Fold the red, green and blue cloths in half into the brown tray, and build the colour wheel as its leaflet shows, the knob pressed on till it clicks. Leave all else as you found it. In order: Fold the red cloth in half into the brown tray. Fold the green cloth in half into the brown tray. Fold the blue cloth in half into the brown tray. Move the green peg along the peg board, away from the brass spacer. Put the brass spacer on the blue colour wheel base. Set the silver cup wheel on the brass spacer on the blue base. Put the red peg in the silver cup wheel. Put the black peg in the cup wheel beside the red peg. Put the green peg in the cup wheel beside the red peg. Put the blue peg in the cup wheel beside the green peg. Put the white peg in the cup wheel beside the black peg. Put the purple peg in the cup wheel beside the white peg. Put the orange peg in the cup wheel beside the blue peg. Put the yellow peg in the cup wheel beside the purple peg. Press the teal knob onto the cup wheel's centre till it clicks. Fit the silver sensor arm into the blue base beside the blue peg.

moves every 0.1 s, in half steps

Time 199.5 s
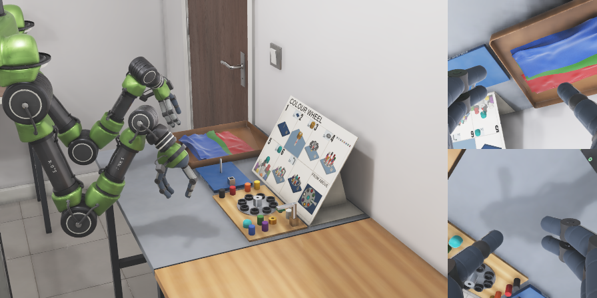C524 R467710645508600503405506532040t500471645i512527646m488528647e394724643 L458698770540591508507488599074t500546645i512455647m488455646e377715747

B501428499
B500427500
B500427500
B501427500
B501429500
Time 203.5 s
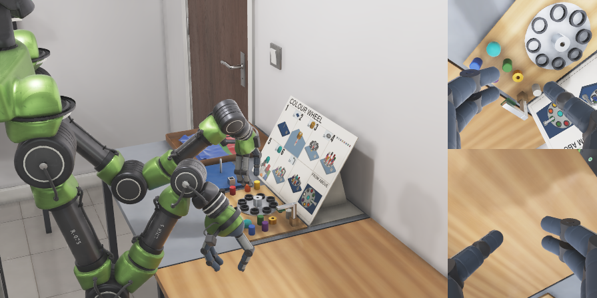C524 R502710557508600503405506532040t500471645i512527646m488528647e429724552 L520708665512599502548492587044t500530645i512469646m488469646e432701650

L552532464499524514500t500497500i500505500m500504500
L549534467498522513500t500499500i500501500m500501500
L543534470500520512500t500496500i500504500m500504500
L536528473499518508500t500500501i500500501m500500501
L527524479499514508500t500495500i500504500m500504500
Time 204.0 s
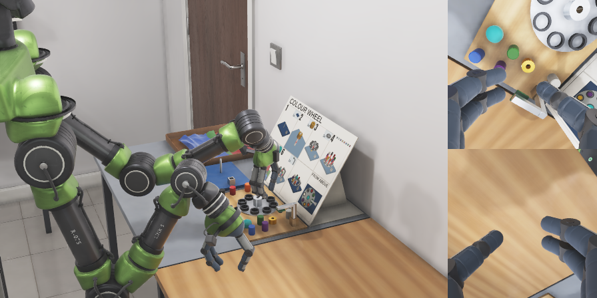C524 R502710557508600503405506532040t500471645i512527646m488528647e429724552 L531715658502600501562498578032t500524645i512475646m488475646e439694648

L517516485499510504500t500501501i500500501m500500501
L511510492498506502500t500502500
L506504497
hold
hold
Lt500500501
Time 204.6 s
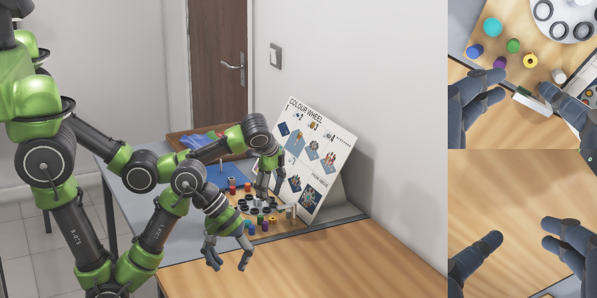C524 R502710557508600503405506532040t500471645i512527646m488528647e429724552 L533717657500600500565500576034t500526646i512475647m488475647e441692648

hold
Lt500501501
Lt500507502i500493502m500493502
Lt500522504i500478504m500479504
Lt500539502i500461502m500461502
Lt500540498i500460498m500459498
Li500473496m500473496
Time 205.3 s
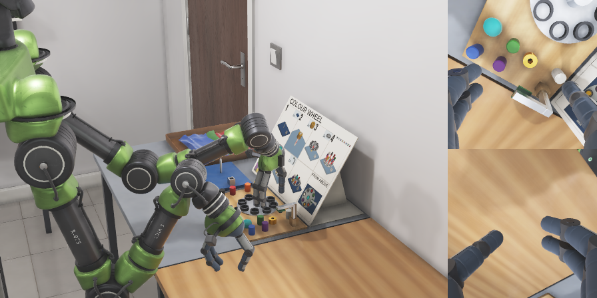C524 R502710557508600503405506532040t500471645i512527646m488528647e429724552 L533717657500600500565500576100t500560649i512442651m488442650e441692648

Lt500516496i500484496m500484496
Lt500507498
hold
Lt500501500i500499500m500499500
L498498500500502500500t500499500
Lt500498500
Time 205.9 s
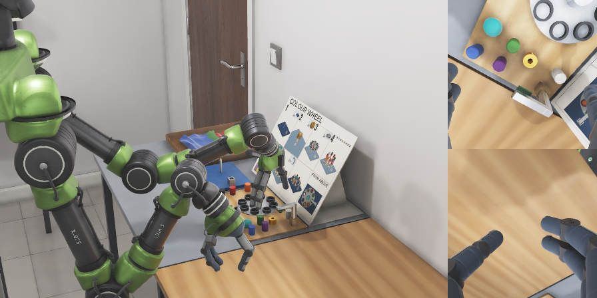C524 R502710557508600503405506532040t500471645i512527646m488528647e429724552 L533717657500600500565500576126t500575645i512426647m488426647e441692648

L498498500500502502500t500496502i500503501m500503501
L498498502t500497500i500503500m500503500
L498500502500502502500t500498501i500501501m500502501
L499500504502504502500t500496501i500502501m500502501
L499500504503504504500t500497499i500503499m500504499
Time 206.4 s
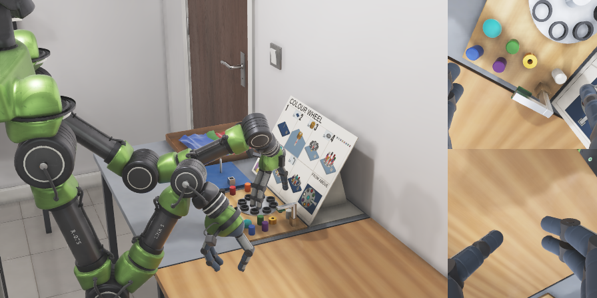C524 R502710557508600503405506532040t500471645i512527646m488528647e429724552 L533717657499600501566500575125t500571647i512428648m488429647e441691648

L499498506503504504500t500493499i500507499m500508499
L499498504503504504500t500501499i500499499m500499499
L499498506503506504500t500496501i500502501m500502501
L499498504503506504500t500496500i500504500m500504500
L499500504503504504500t500492499i500511499m500509499
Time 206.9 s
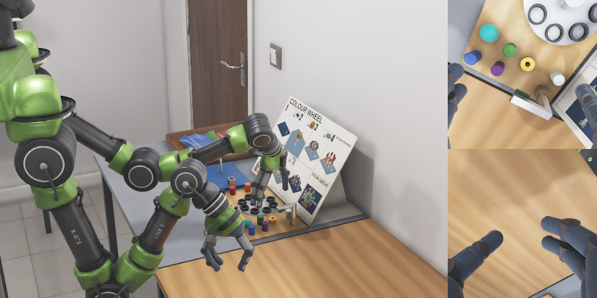C524 R502710557508600503405506532040t500471645i512527646m488528647e429724552 L533717658496600503569501573117t500567646i512432647m488433647e442690648

L499500504501504504500t500491499i500509499m500509499
L499500504501504504500t500491499i500509499m500510499
L499498506503506504500t500498500i500501500m500502500
L499498506503506504500t500494501i500504501m500505501
L499498506503504504500t500495500i500505500m500506500
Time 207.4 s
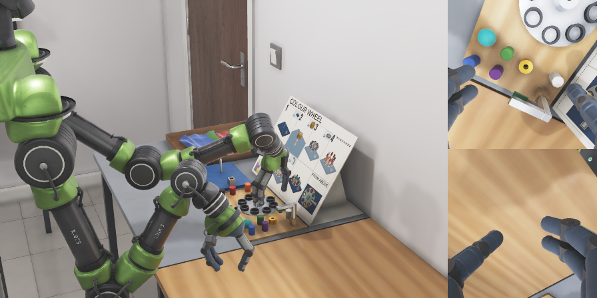C524 R502710557508600503405506532040t500471645i512527646m488528647e429724552 L534717659493600505572502570095t500556646i512444647m488445647e443689648

L499500504503504504500t500491500i500509500
L499500504503504504500t500500499i500500499m500501500
L499498504503504504500t500495500i500503500m500504500
L499498504503504504500t500495500i500505500m500505500
L499500506503506504500t500491500i500510500m500509500
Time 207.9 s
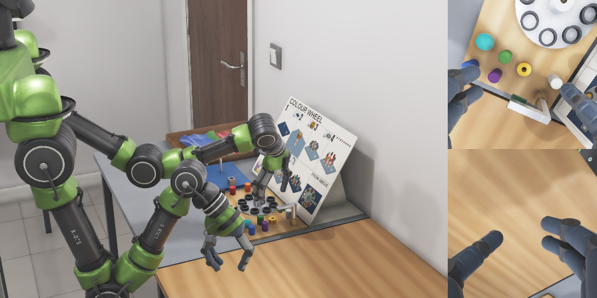C524 R502710557508600503405506532040t500471645i512527646m488528647e429724552 L534717660490599507574503568080t500548646i512450647m488452647e444688648

L499500506503506504500t500495500i500511500m500505500
L499500506501504504500t500495500i500512500m500508500
L499498504501504504500t500495500i500505500m500505500
L499498504503504506500t500491500i500505500m500508500
L501498504503506504500t500495500i500505500m500505500
